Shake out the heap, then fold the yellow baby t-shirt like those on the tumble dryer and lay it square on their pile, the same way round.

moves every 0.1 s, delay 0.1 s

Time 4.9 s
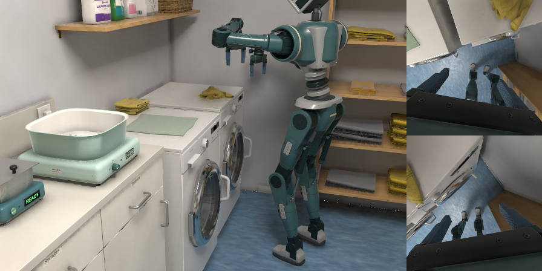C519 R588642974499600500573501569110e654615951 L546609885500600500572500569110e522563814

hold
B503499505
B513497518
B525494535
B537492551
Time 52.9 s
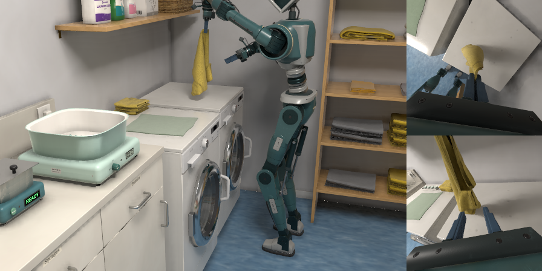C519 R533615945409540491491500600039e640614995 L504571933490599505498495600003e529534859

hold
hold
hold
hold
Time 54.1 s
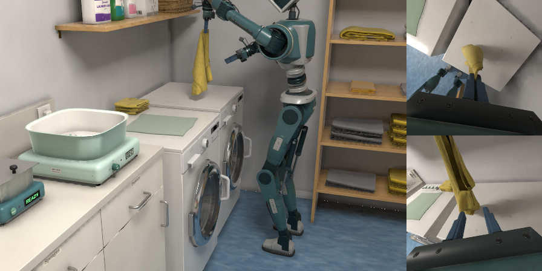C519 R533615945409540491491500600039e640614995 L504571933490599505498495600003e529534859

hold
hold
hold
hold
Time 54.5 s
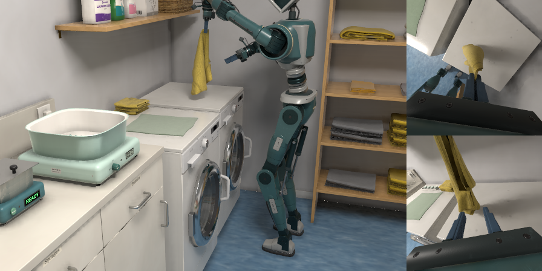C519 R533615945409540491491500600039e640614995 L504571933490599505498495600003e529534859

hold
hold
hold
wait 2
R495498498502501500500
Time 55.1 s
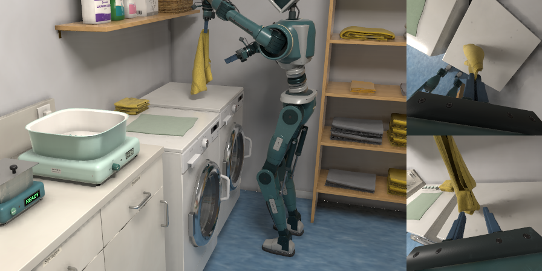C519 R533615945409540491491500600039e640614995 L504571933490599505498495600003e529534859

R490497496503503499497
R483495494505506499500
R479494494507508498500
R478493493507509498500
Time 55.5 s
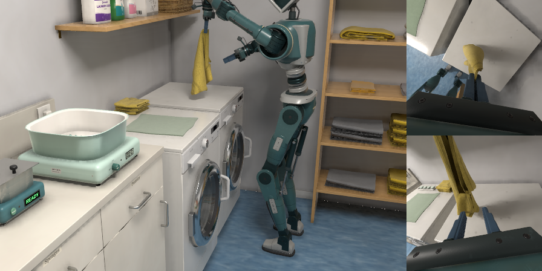C519 R529614944409541497495496600036e633617993 L504571933490599505498495600003e529534859

R478493492507509498500
R478493491508509498500
R478492492508508498497
R482493493506507499500
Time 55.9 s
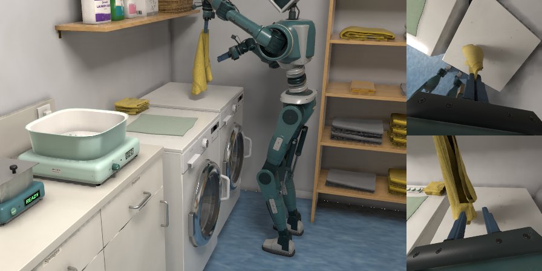C519 R520611940411544513507485599036e614621984 L504571933490599505498495600003e529534859

R487495495504505499500
R494498498
R498499500501501500500
R500500500
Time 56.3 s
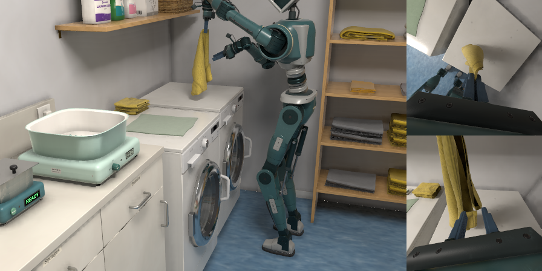C519 R514609938413544522514478597033e604620978 L504571933490599505498495600003e529534859

hold
hold
hold
hold
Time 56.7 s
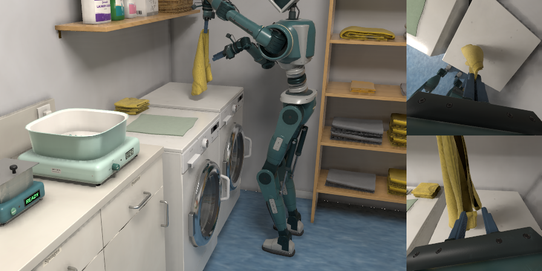C519 R514609938413544523514478596033e604620978 L504571933490599505498495600003e529534859

hold
hold
hold
hold
hold
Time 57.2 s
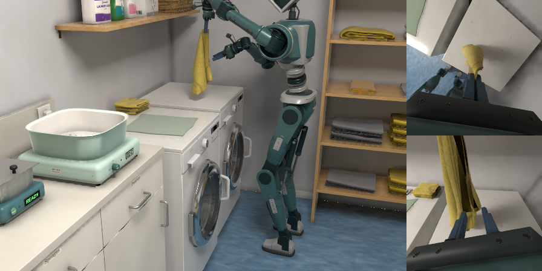C519 R514609938413544523514478597033e604620978 L504571933490599505498495600003e529534859

hold
hold
hold
hold
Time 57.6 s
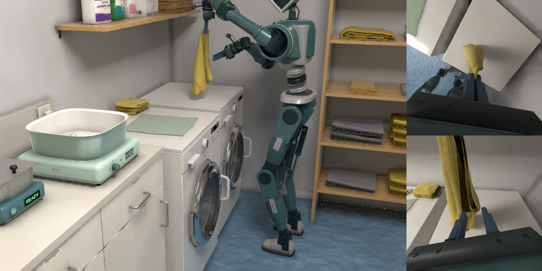C519 R514609938413544523514478597033e604620978 L504571933490599505498495600003e529534859

hold
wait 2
R499500500
R494503502
R489506504500500500503
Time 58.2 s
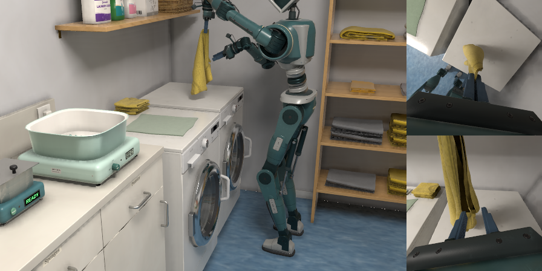C519 R514609938413544523514478597033e604620978 L504571933490599505498495600003e529534859

R486507505
R485507505
R485507505
R486507505499500500500
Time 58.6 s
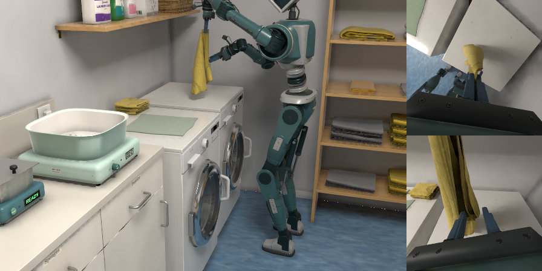C519 R508612940413544523514478596036e603620978 L504571933490599505498495600003e529534859

R491504503
hold
L500500500
hold
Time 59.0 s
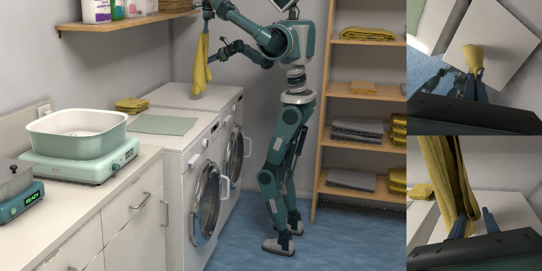C519 R505614941413544522514479597036e603620977 L504571933490599505498495600003e529534859

hold
hold
R500500500500500500463
hold
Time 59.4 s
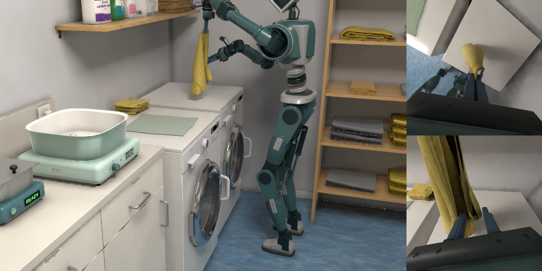C519 R505614941413544522514479597036e603620977 L504571933490599505498495600003e529535859

hold
hold
hold
hold
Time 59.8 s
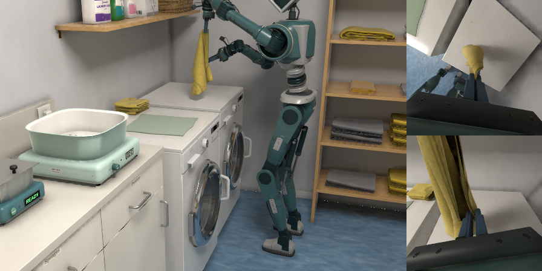C519 R505614941413544522514479597003e603620977 L504571933490599505498495600003e529535859

hold
hold
hold
hold
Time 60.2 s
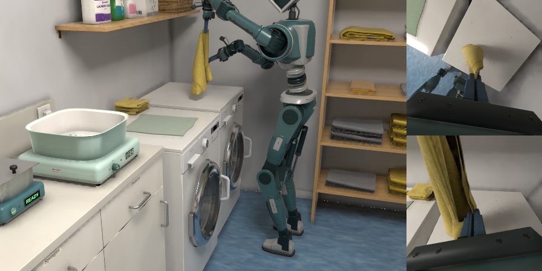C519 R505614941413544522514479597002e603620977 L504571933490599505498495600003e529535859

hold
hold
hold
hold
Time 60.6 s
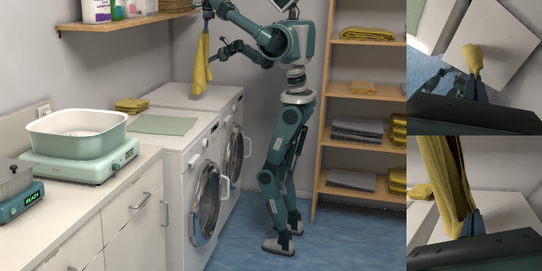C519 R505614941413544522514479597002e603620977 L504571933490599505498495600003e529535859

hold
hold
hold
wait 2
R501499502502498499500 L500500499499503501500
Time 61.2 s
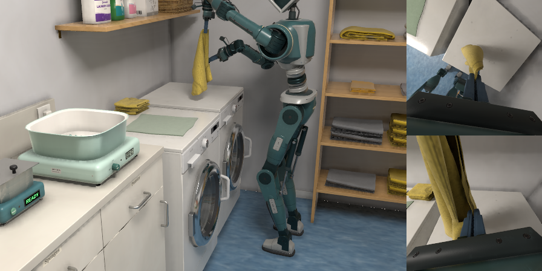C519 R505614941413544522514479597002e603620977 L504571933490599505498495600003e529535859

R502497505504496498500 L499500498497507502500
R503495508506495496500 L498499496496511504500
R503494509508494495500 L498499495495514505500e503494499
R503494510509493495500e502483516 L498499494494516506500
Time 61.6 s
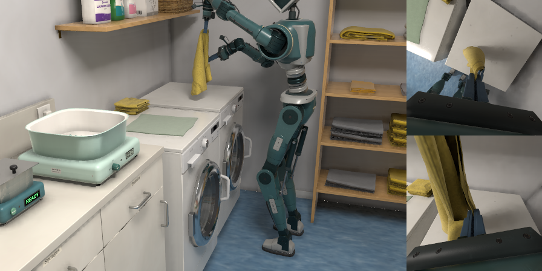C519 R506612944414547520507471595002e603617981 L503571931486599501512500599003e530533859

R503493510509492495500 L498499495494516506500
R503493511509492494500 L498499496494516506500
R503493510509493494500 L498499495494516506500
R503492510509493494500 L498500494494516506500
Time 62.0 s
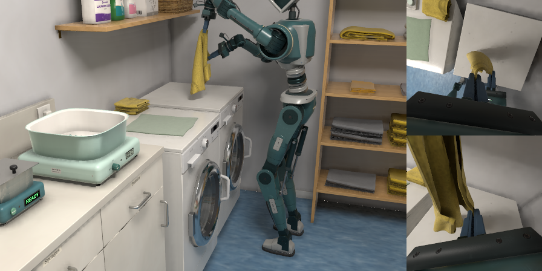C519 R507609948415550518495460592002e604611986 L503571930478598498532509594003e530532858

R503491511509493494500 L497501494494516506500
R503490512508493494500 L497503495494516506500
R503490512509493495500 L498503495494516506500
R503490511509493495500 L498503495494516506500
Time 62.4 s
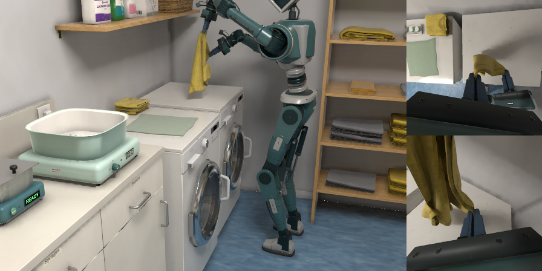C519 R508605953418555516483450585002e605605991 L502572927469595496551521583003e530531856

R504490511509493494500 L498502495494516506500
R504490511508493494500 L498503495494516506500e499495491
R503489511508493495500 L498503495495516505500e499495490
R503488510509492495500 L498504496495516505500
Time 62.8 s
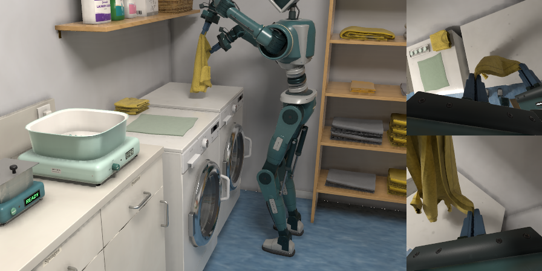C519 R510601957421559515470442576002e606599994 L501573925459591496567533567003e529530853

R503488509509492494500 L499505498494516506500
R502487509509493494500 L499505498494516506500
R502487509509493494500 L499505498494516506500
R502487509509493495500 L498505498494516506500
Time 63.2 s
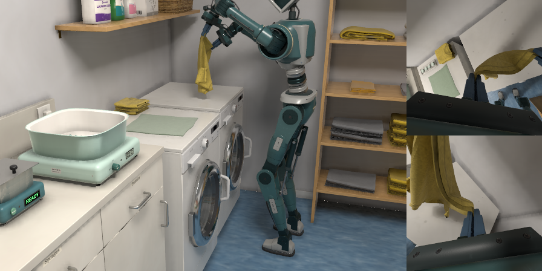C519 R511596961424564514458436564002e606592997 L500575924452588499577543547003e528530849

R502487509509493495500 L499505498494516506500
R502487509509493494500 L499505499494516506500
R502488508509493494500 L499505500494516506500
R502488507509493495500 L500504500494516505500e499498493
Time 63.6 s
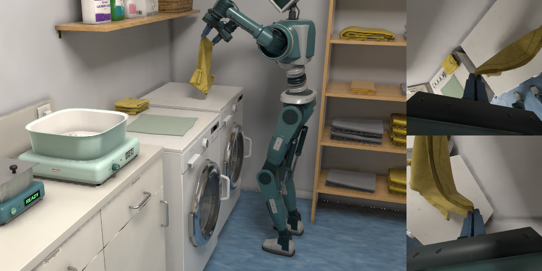C519 R512590965428568515447432551002e606586998 L500577924444583504581553525003e527530846

R502488506509493495500 L500504501495516505500e500497493
R502488505508493494500 L500503502495516506500
R501488505508493494500 L500504502494516506500
R501488505509493495500 L500504502494516506500
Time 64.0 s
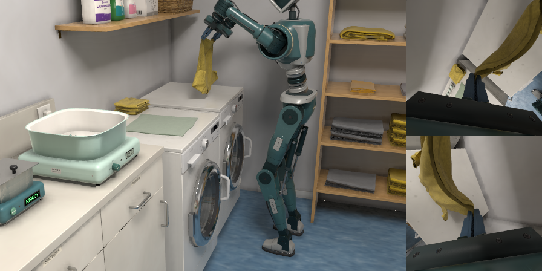C519 R513584968432572517436431535002e604579999 L500579924439578512579562498003e526529842

R501488506509493495500 L501504502494515506500
R501490505507494496500 L501503502496513505500
R501493503505496497500 L501502502497509503500
R501497501503498498500 L500501501498505501500
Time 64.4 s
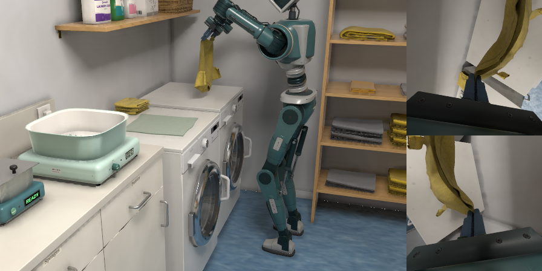C519 R513581970435574519430432523002e603576998 L500580925436575518573566481003e526530840

R500499501501499499500 L500501500499502501500
L500500500
hold
hold
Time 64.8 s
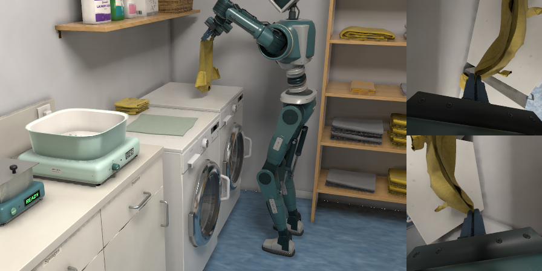C519 R513580970436574519429433521002e603575998 L500580925436574519571567478003e525530840

hold
hold
hold
hold
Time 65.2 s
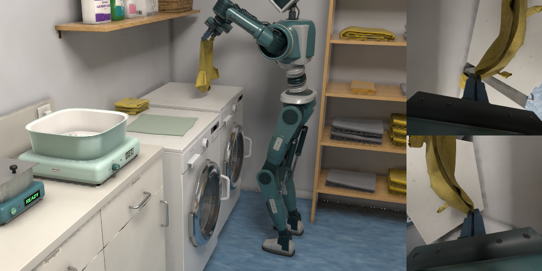C519 R513580970436574519429433521002e603575998 L500580925436574519571567479003e525530840

hold
hold
hold
hold
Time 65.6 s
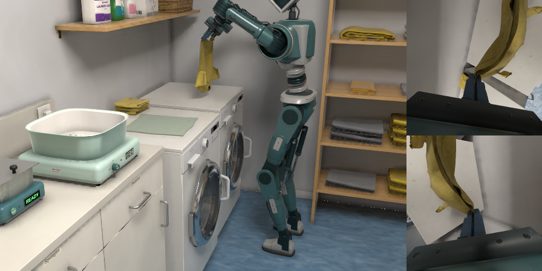C519 R513580970436574519429433521002e603575998 L500580925436574519571567479003e525530840

hold
hold
hold
hold
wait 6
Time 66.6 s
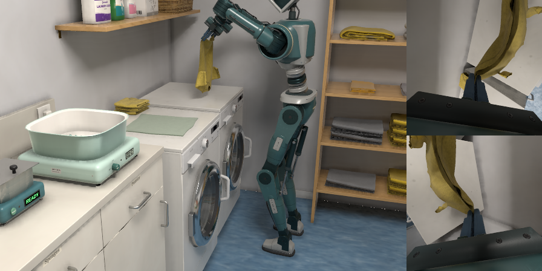C519 R513580970436574519429433521002e603575998 L500580925436574519571567479003e525530840

hold
hold
hold
R504496500 L503496498
R508492500 L507493496
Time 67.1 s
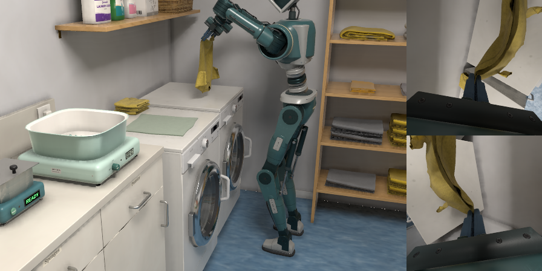C519 R513580970436574519429433521002e603575998 L500580925436574519571567479003e525530840

R510490500 L509490495
R509491500 L508491495
R506495500 L504494497
hold
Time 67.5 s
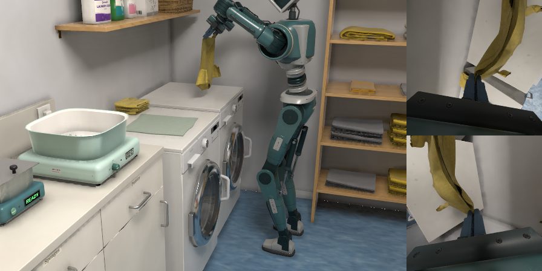C519 R517577970436574519429433521002e604574999 L503577923436574519571567479003e526528838

R500500500
hold
hold
hold
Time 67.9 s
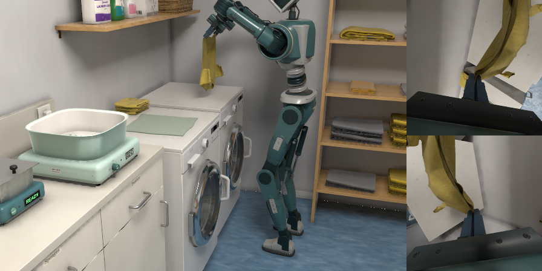C519 R517576970436574519429433521002e605573999 L503576923436574519571567479003e526528838

R476481506503501513500 L477482506504500513500e505493500
R462471510505501520500 L464471510507500521500
R501507499499500499500 L502506500500500499500
R543544488494500476500 L544544488493500476500
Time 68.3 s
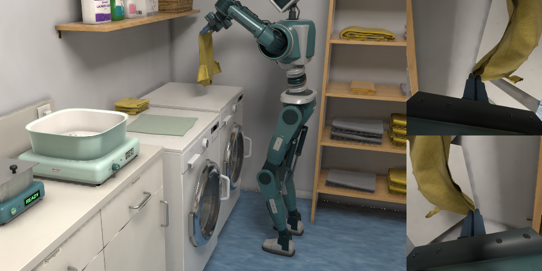C519 R508570972426563522440422519002e603574998 L495570925425562522560578483003e527527838

R514512497499500493500e505499502 L514513497498500493500e498502500
R465464511506500520500 L464464510506500520500e507490501
R488488503501500506500 L487488503502500506500e503496500
R535535489494500480500 L535535490494501480500e494509499
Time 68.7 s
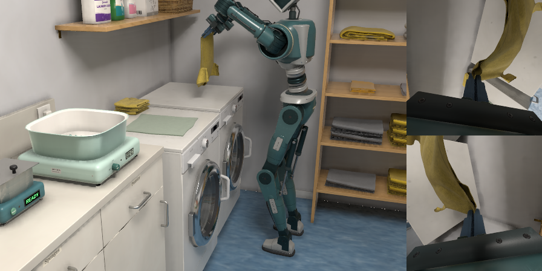C519 R510571972427564522439423519002e604573999 L496571925426564522561577482003e527527838

R512511498499500495500 L513510497498501495500e498502500
R465464511506500520500 L465463510506500521500e506491501
R486486504502500507500 L486486504502500507500e503496500
R535534489495500481500 L534535490494500480500e494509499
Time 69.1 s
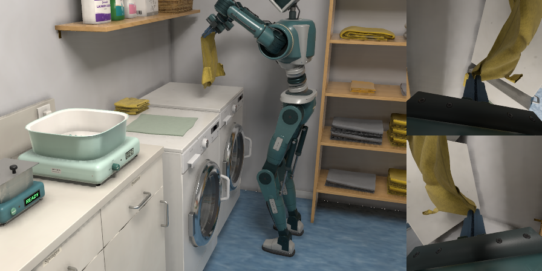C519 R511572972428566521437425520002e604573999 L498572925428566522563575481003e527526838

R535529491496500483500 L535529490495500483500
R504496500500500498500 L504494499500500499500
R489485503501500504500 L488484503501500505500
R493493501
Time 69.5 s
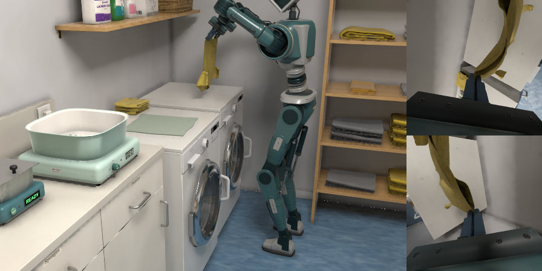C519 R519578969438576519427435523002e605574999 L505578923438576519573565479003e526528838

hold
L501499500
hold
hold
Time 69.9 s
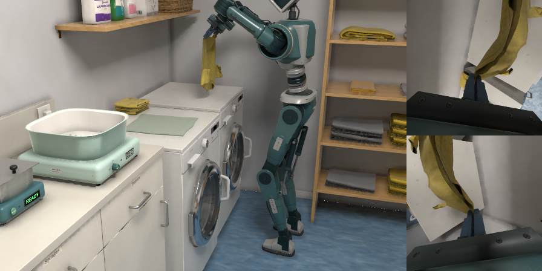C519 R517576970436575519429433522002e604573999 L503576923436574519571567479003e527527838

hold
hold
hold
hold
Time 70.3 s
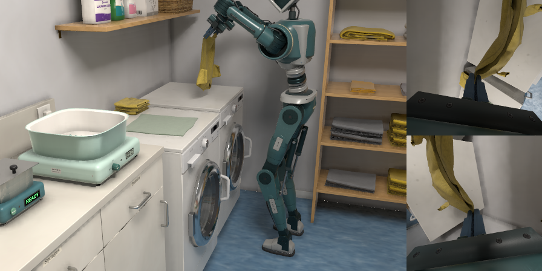C519 R517576970436575519429433522002e604573999 L503576923436574519571567479003e527527838

hold
hold
hold
hold
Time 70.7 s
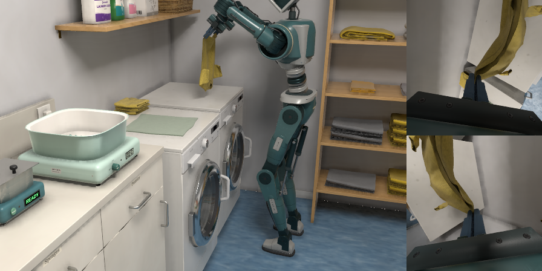C519 R517576970436575519429433522002e604573999 L503576923436574519571567479003e527527838

hold
hold
hold
hold
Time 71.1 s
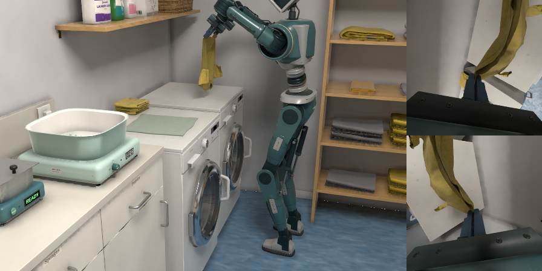C519 R517576970436575519429433522002e604573999 L503576923436574519571567479003e527527838

hold
hold
hold
hold
